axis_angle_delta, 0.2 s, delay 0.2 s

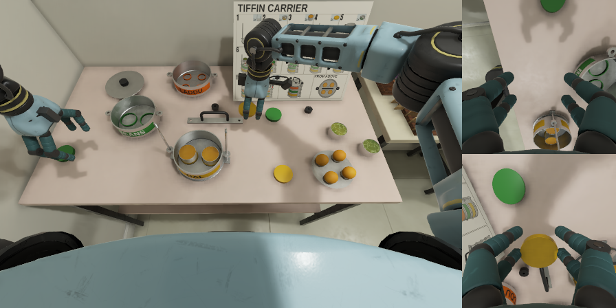R 531 -71 87, -1 0 -100, -98 19 1, 43, tips 19 -29 131, 19 29 131, -19 34 132, -19 -34 132. L 364 401 160, 0 0 -100, 100 -9 0, 67, tips 18 42 131, 19 -42 131, -19 -42 131, -19 42 131. Base. Head 0 63. Camera 117 1 575, 45 0 -89, 0 -100 0

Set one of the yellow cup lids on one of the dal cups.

right position: -1.2 9.5 1.2; rotation: 0.03 -0.17 0.99 2.5; gripper: 4.3; thumb: 0.0 0.0 0.0; index: 0.0 0.0 0.0; middle: 0.0 -3.1 -0.9; ring: 0.0 3.0 -0.9
left position: 0.0 0.0 0.0; rotation: -0.79 -0.61 0.03 0.1; gripper: 6.8; thumb: 0.0 0.0 0.0; index: 0.0 0.0 0.0; middle: 0.0 0.0 0.1; ring: 0.0 0.0 0.0
base: 0.0 0.0 0.0
head: -0.1 -0.1
